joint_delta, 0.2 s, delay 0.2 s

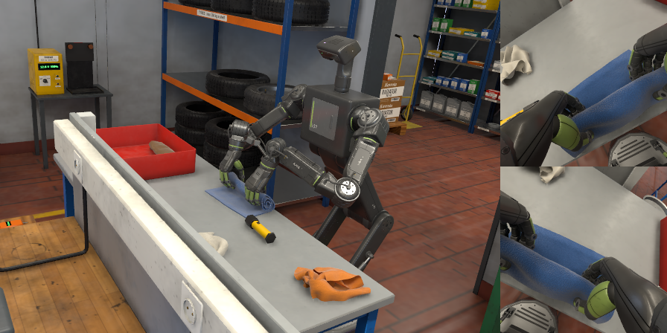R joints 43 24 -45 107 43 -101 57, 447 -79 890, -36 18 -92, 93 0 -37, 28, tips 15 25 124, 21 69 125, 4 69 125, -13 68 122, -28 70 109. L joints 45 25 -48 107 45 -100 60, 443 70 891, -37 -17 -91, -93 1 37, 26, tips 15 -26 125, 21 -67 125, 4 -68 126, -12 -67 122, -28 -68 109. Torso joints 431. Base. Camera 1439 1481 1670, -52 -78 -36, -84 53 8

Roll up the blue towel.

R495507497515476521500512t500493500i500506500m500507500r500508500l500508500 L496507498513475521499513t500507500i500493500m500494500r500492500l500490500 B500500500
